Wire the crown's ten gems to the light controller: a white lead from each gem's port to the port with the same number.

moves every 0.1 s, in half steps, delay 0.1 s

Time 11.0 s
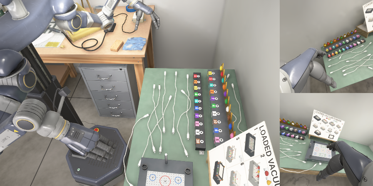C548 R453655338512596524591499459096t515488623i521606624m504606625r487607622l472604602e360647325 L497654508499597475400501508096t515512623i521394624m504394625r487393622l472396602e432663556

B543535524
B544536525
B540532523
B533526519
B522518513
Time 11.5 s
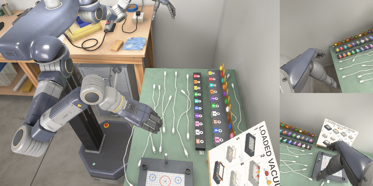C548 R492655361508597524594500467096t515488623i521606624m504606625r487607622l472604602e396647337 L520656533500597474400499499096t515512623i521394624m504394625r487393622l472396602e448663573

B510508506
hold
hold
hold
hold
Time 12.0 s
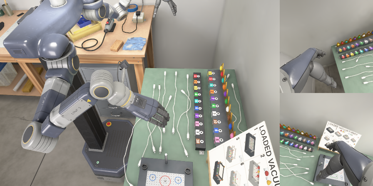C548 R493655361509597525595500468096t515488623i521606624m504606625r487607622l472604602e400647339 L520654534501597475400500498096t515512623i521394624m504394625r487393622l472396602e450663575

hold
hold
hold
hold
hold
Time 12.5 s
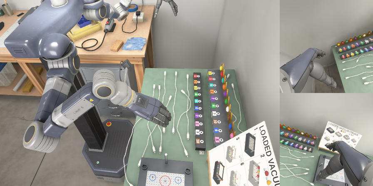C548 R494655362508597524595500468096t515488623i521606624m504606625r487607622l472604602e400647339 L521655535500597475400500498096t515512623i521394624m504394625r487393622l472396602e450663575

hold
R500504500 L500506500
R500516502e502516500 L500516502e502516500
R498528502e502530500 L498528502e502528502
R498538502e502540500 L498538500e502540500
